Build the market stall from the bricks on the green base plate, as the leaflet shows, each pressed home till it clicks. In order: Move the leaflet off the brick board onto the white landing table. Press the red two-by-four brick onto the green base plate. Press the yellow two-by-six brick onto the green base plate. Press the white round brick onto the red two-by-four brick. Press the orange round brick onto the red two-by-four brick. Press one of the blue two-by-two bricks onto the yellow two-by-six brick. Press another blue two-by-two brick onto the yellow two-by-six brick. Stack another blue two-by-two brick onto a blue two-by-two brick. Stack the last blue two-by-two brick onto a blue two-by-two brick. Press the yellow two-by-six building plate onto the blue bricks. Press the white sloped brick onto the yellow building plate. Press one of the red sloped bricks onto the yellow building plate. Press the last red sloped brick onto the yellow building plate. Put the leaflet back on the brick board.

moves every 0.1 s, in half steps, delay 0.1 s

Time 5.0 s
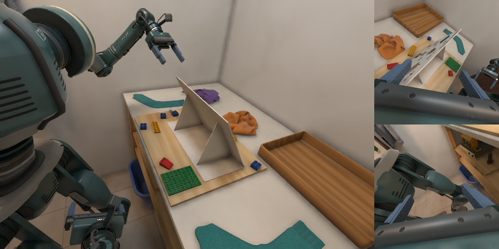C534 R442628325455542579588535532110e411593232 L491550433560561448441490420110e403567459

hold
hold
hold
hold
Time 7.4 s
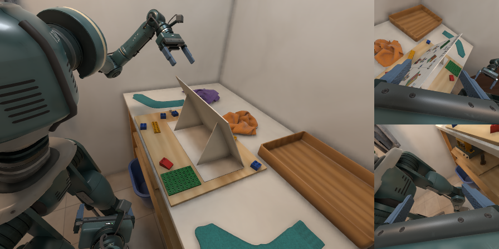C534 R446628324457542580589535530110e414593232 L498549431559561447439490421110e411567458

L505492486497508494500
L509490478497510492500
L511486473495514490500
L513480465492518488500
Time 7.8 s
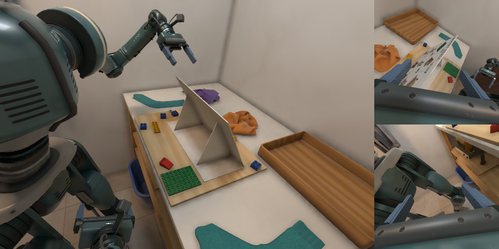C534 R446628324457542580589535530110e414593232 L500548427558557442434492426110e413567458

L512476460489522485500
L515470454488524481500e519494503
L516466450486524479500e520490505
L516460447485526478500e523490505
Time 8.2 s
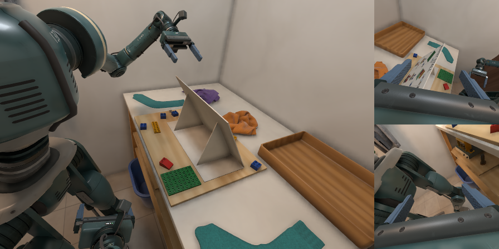C534 R446628324457542580589535530110e414593232 L502543420554547430423494437110e416566459

L516454447482526475500e526492504
L514450446480526474500e526490504
L513446450478524474500e526488504
L516442453473520473500e527488503
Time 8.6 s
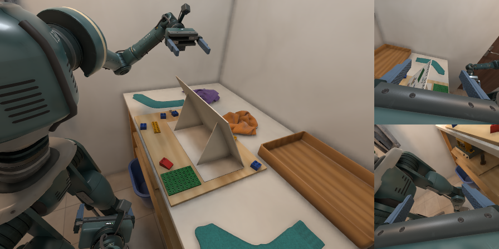C534 R446628324457542580589535530110e414593232 L506532406544526414410503456110e422564460

L518438457473516473500e529486504
L521436462470514473500e529482504
L527436470469508477500e524478506
L533438479468502479500e526476504
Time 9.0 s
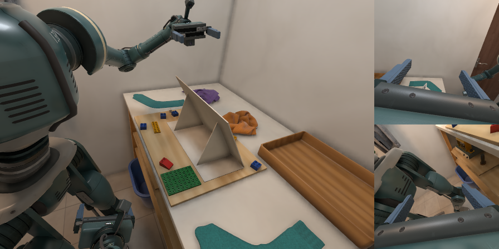C534 R446628324457542580589535530110e414593232 L510520398536502407407512464110e428560461

L536448481471498484500e522472506
L533470473474496496500e512462511
L527496465479496511500e499452516
L525520463481494524500e494446516
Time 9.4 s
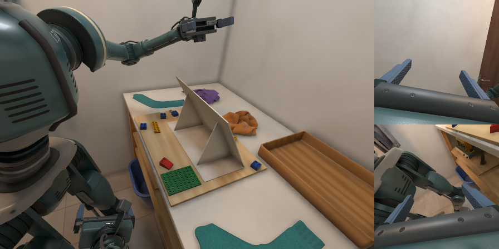C534 R446628324457542580589535530110e414593232 L518510391536477410409511461110e433553463

L530540473485490532500e488438516
L536562484490482537500e489438512
L542582498496474543500e489438509
L553590519498464544500e490448508
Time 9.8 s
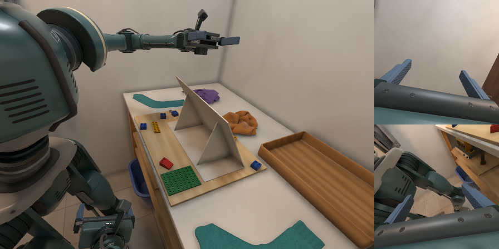C534 R446628324457542580589535530110e414593232 L525521386551480416414485451110e431540467

L570558545499454531500e497482503
L579520556499452516500e514516497
L576500550499456510500
L571496541502460510500
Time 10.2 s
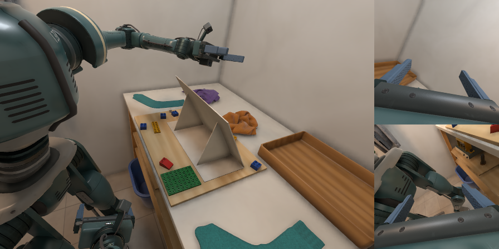C534 R446628324457542580589535530110e414593232 L540531396578492438439469427110e431536467

L564500531505464513500e542526487
L555504523506468517500
L546512512510472522500
L538510502514476523500
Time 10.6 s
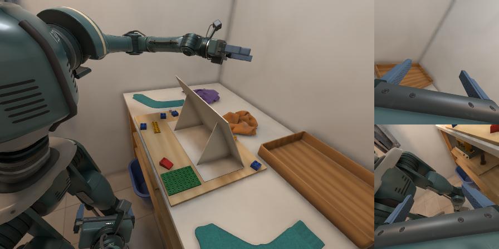C534 R446628324457542580589535530110e414593232 L553532402592504460464467413110e439541464

L531510493517482523500e549500482
L522510488520486523500e551490479
L513510485522488526500e551480479
L506510484524490527500e550474478
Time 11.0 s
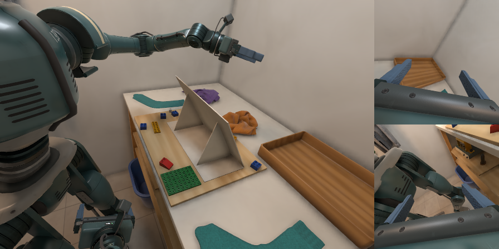C534 R446628324457542580589535530110e414593232 L559534400593525474481475405110e450542460

L497522497521490533500e539472481
L487546520519488544500e522468490
L475564542515486552500e511462497
L464564551513484555500e503460503
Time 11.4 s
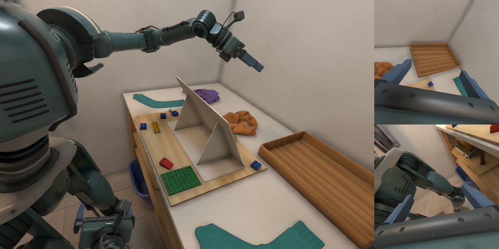C534 R447628324457542580589535530110e414593232 L557542402583554488494488401110e458535457

Re499500499 L454556553511484553500e499462501
L447546549511486550500e497464500
L443536548508488548500e497470500
L440528545506490546500e493468502
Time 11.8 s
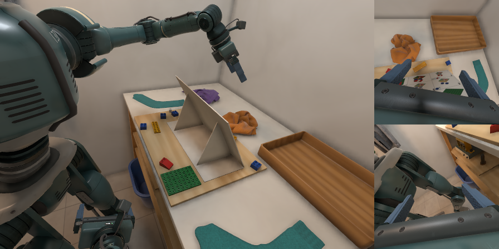C534 R446628324457542580589535530110e414593232 L547553413557582502508497400110e458527457

L437520540505492545500e494468500
L438510536505492539500e494474500
L441504533503494538500e494478500
L445500528502494534500e494482500
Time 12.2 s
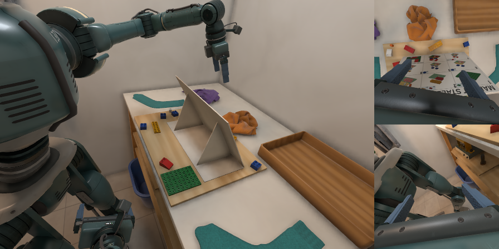C534 R446628324457542580589535530110e414593232 L533556422527596508515504401110e457521457

L450498525497492530500e490480502
L457498520494484524500e490482502
L471500517491476519500e489488503
L484504512489472512500e496494502
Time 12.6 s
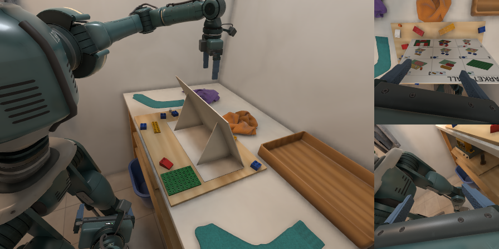C534 R446628324457542580589535530110e414593232 L522556427506600507523505403110e454517458

L493504507492474506500e494500503
L497504506493480505500e496500502
L499504504494484503500
L500502503497490500500
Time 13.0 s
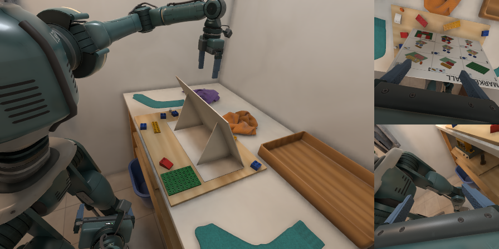C534 R446628324457542580589535530110e414593232 L521557429500600501540501408110e453516458

L501500501499496499500
hold
hold
L500518500
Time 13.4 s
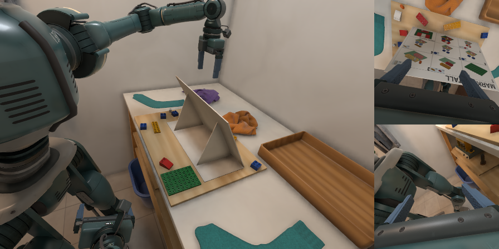C534 R446628324457542580589535530110e414593232 L521557429500600500543500410110e453516459

L500534500
L500540500
L499538499500498500500
L500524500
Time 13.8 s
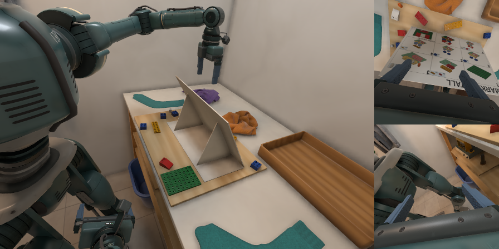C534 R446628324457542580589535530110e414593232 L521564429500600500543500410110e453518459

L500508500500500500500
L500500500
hold
L500496500500498500460
L498480496499492499460
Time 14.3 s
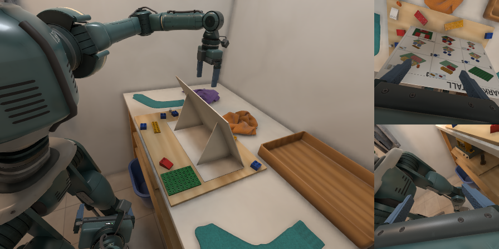C534 R446628324457542580589535530110e414593232 L521566429500600500543500410110e452519459

L495466490496482496460
L491476481491464492465
L487494472487448488500e471502514
L487504469485442487500
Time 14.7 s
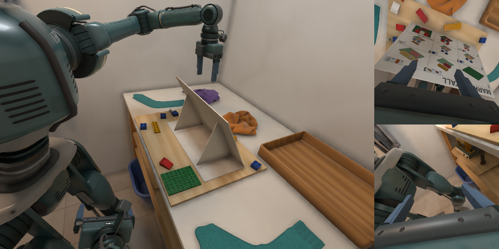C534 R446628324457542580589535530110e414593232 L520561427504600497557495418081e451519460

L487504469487442485500
L489504471489442485500
L489504471489440485500
L487504472491440483500
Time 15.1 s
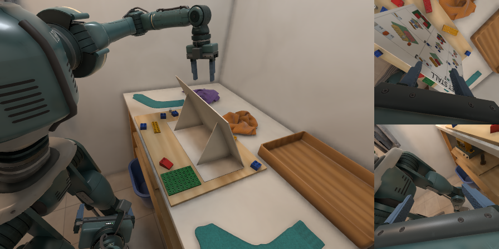C534 R446628324457542580589535530110e414593232 L517562420518598493585481451064e444521463

L487504472492440482500
L487502475495440482500
L487502475498440482500
L486504477499442483500
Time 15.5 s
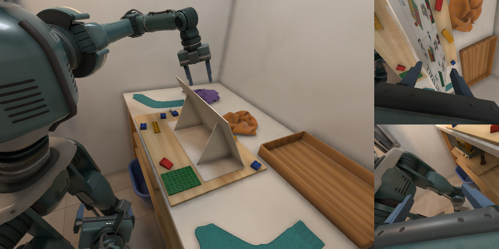C534 R446628324457542580589535530110e414593232 L514563414534594501594466493064e441522464

L488504478499446483500e522484490
L489504482499452486500
L489502485499462489500
L494502492500478494500
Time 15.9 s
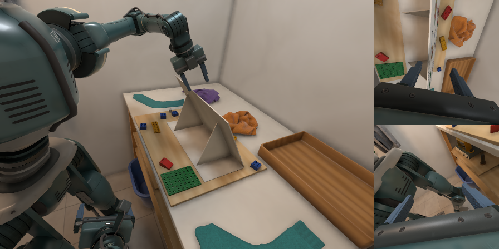C534 R446628324457542580589535530110e414593232 L512563410543589517584454530064e446520462

L499500499
hold
hold
L499524504500500500472
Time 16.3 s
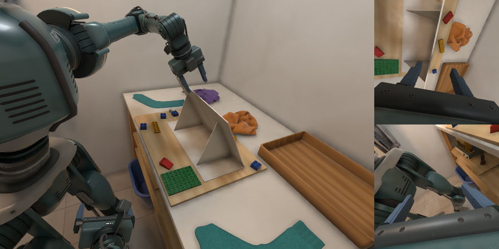C534 R446628324457542580589535530110e414593232 L511563409544587521579451538064e448519461

L500546508
L506554511
L510552509
L512544508
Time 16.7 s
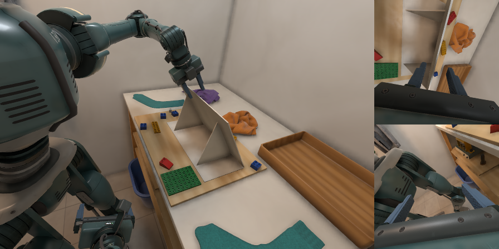C534 R446628324457542580589535530110e414593232 L512573410544587521579451538042e447522462

L510532507
L506516503
hold
hold
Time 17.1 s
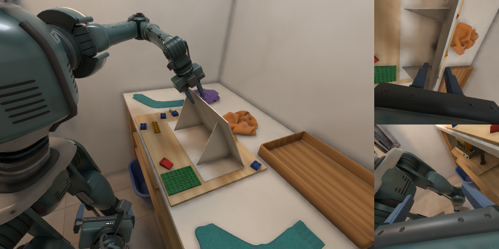C534 R446628324457542580589535530110e414593232 L513579411544587521579452538036e448524462

L500500500
hold
L500500500500500500464
hold
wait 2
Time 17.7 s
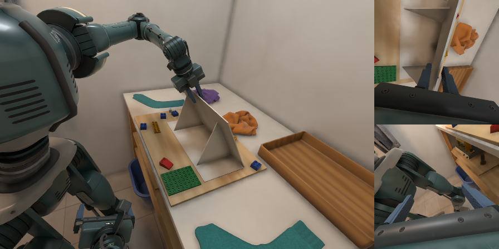C534 R446628324457542580589535530110e414593232 L513578411544587521579451538024e448524462

hold
hold
hold
hold
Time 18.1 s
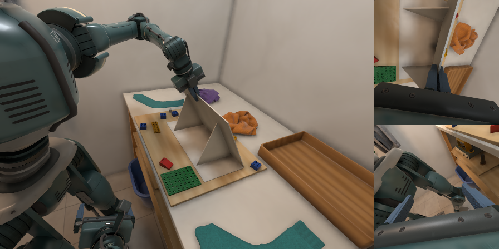C534 R446628324457542580589535530110e414593232 L513578411544587521579451537002e448524462

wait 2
L500476500
L501452499499500501500
L509434484499508499500e505472494
L514432467500518497500e515470489
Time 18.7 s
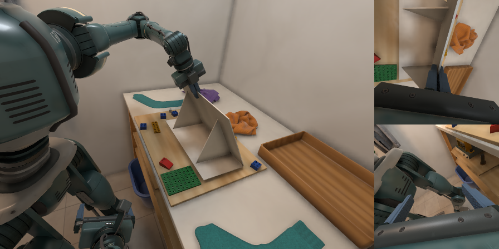C534 R447628324457542580589535530110e414593232 L513574411543588521580453538002e448523462

L520454451501526496500
L527482441501534496500
L529496435500536497500
L529498435501536499500
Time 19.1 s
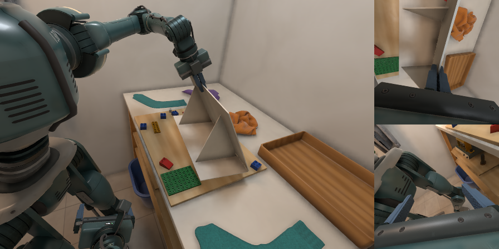C534 R446628324457542580589535530110e414593232 L518564401547588512585452522002e453518459

L529498435501536499500
L529498435500534497500
L531496436500534497500e534488474
L531496436500536497500e534488471
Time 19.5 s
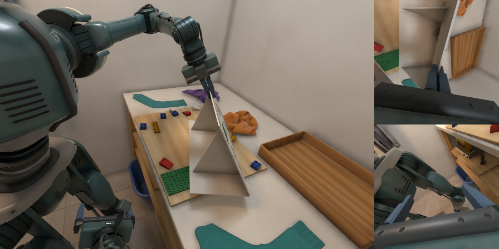C534 R446628324457542580589535530110e414593232 L524565387548588498588452498002e461516454

L532496435500536497500e535492470
L532498435500534497500e538494464
L532498435500534497500e537498466
L534498433500536497500e538498461
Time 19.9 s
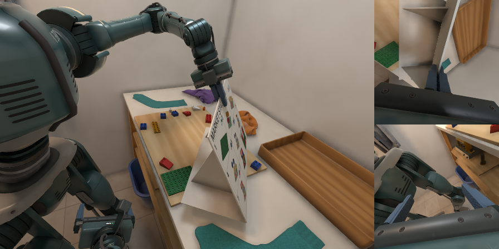C534 R446628324457542580589535530110e414593232 L531564373546587485584452474002e469514446

L535496435500536497500
L537496436500536497500
L538496434500534497500
L536498433500534497500
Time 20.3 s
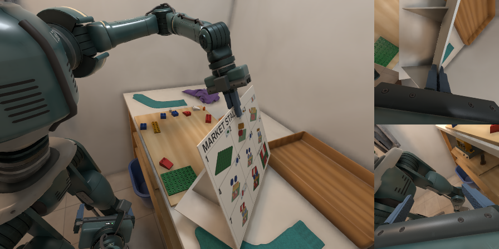C534 R446628324457542580589535530110e414593232 L539564358540587472573452451002e478514437

L536496433500534497500
L539496433500534497500
L538496434500534497500
L538502434500536497500e531512431
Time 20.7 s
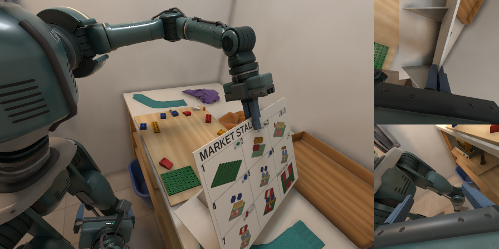C534 R446628324457542580589535530110e414593232 L548564343531588463557452434002e487517425

L533522443500530497500
L526544456500522497500
L516558477499512499500
L507560493
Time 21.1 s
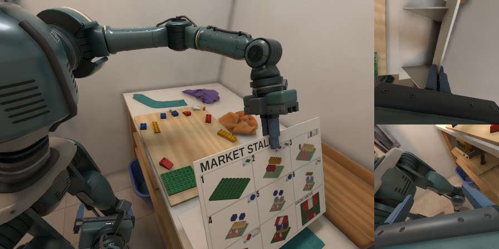C534 R446628324457542580589535530110e414593232 L555570330522587457540452422002e493522410

L499546501
L497530500
L499514501
hold
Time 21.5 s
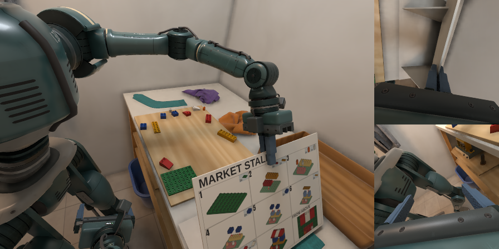C534 R446628324457542580589535530110e414593232 L555580329521587456539451422002e493528409

hold
L500498500499500499500
hold
hold
L500502500
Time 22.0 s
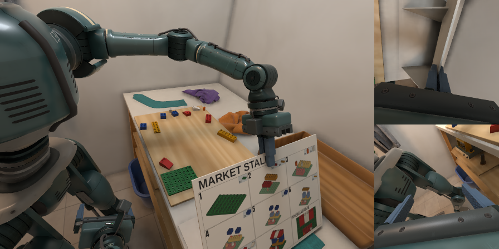C534 R446628324457542580589535530110e414593232 L555581329521587456539451422002e493528409

L500506500
L500510500
L500512500
L500498500
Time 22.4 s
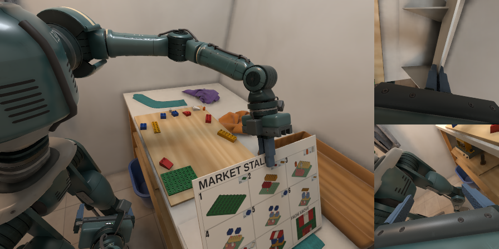C534 R446628324457542580589535530110e414593232 L555582329521587455539450422002e493529409

L499496499
hold
hold
hold
L500500500
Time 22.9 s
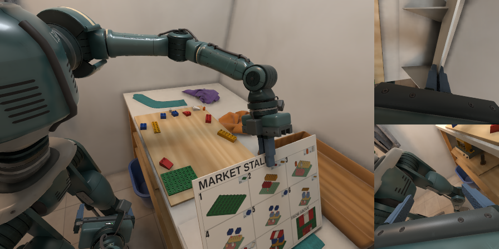C534 R446628324457542580589535530110e414593232 L555581329521587455539451422002e493529409

L499502499500500500540
L499502499500500500540
L500500500501500499540
L500500500501500499533
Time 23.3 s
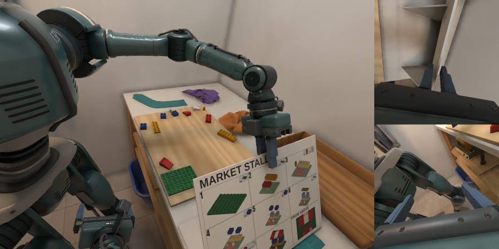C534 R446628324457542580589535530110e414593232 L555581329521587455539451422021e493529409

hold
hold
hold
hold
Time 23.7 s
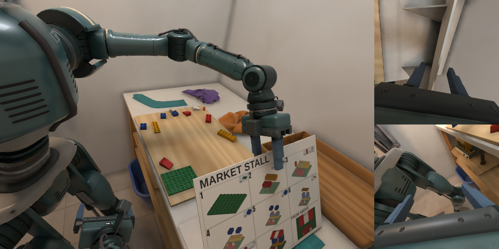C534 R446628324457542580589535530110e414593232 L555581329522587456538451422050e493529409

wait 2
L499492504
L494468513
L491442519
L492430515
L495428509
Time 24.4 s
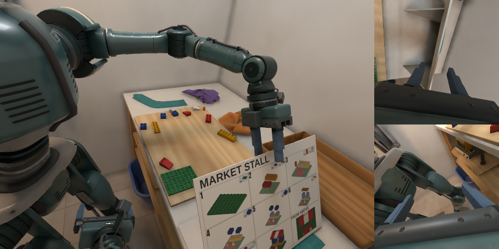C534 R446628324457542580589535530110e414593232 L554575332522587456539451422050e492526412

L496436513501498501500e493464507
L497456530504494501500e490466517
L495498565508486500500
L493536591511478499500
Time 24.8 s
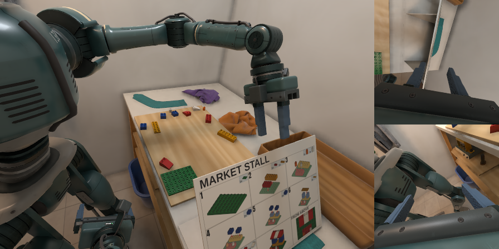C534 R446628324457542580589535530110e414593232 L553561336522588458540452422050e491518415

L491552602514476499500
L491552605516476501500e470502559
L492550604516476501500e470502554
L491550602517476499500e468504550
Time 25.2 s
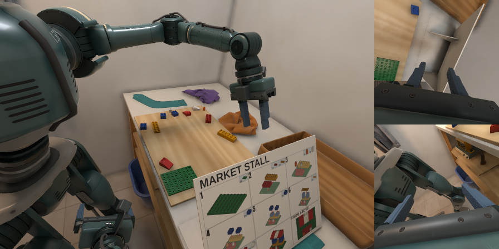C534 R446628324457542580589535530110e414593232 L551571357529591471553460426050e485519429

L491550602516476501500e468508547
L491548602516476501500e468510544
L489550604516476501500e468512541
L489550604516478501500e469512537
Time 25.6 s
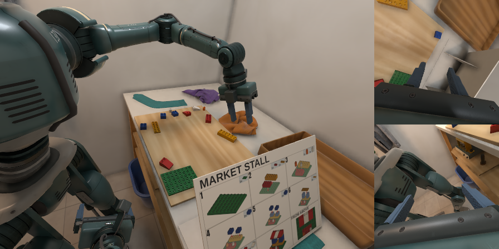C534 R446628324457542580589535530110e414593232 L549581380533594488566468433050e478521439

L489548604514478502500
L488550605516476504500
L487550604514476505500
L488548603514476505500
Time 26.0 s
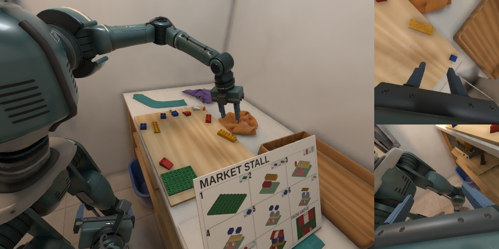C534 R446628324457542580589535530110e414593232 L546592403533594505578476442050e471524447

L487548604513476506500e484508515
L487548604513476506500
L486548601513476506500
L485550603515476508500
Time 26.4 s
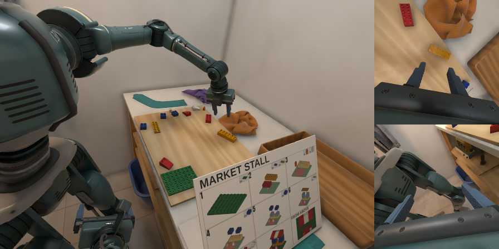C534 R446628324457542580589535530110e414593232 L543603426527594520588485455050e467527451

L484548604515476508500
L485548600513476506500
L485546600513476506500
L486542593513478506500e511516491
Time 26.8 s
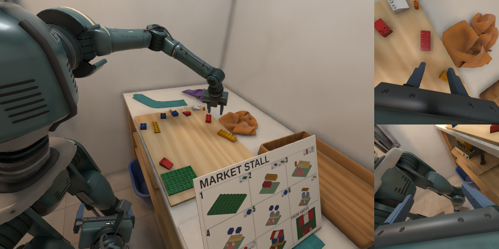C534 R446628324457542580589535530110e414593232 L540614448516593533596494471050e466532452

L489536577512482505500e514514488
L493526558507486504500
L494514530
hold
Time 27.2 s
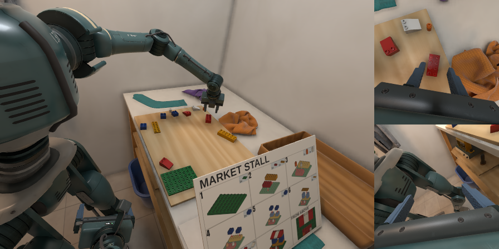C534 R446628324457542580589535530110e414593232 L537621465507590542599500485050e468535450

L500498500501500499500
hold
hold
L499520499500498500500
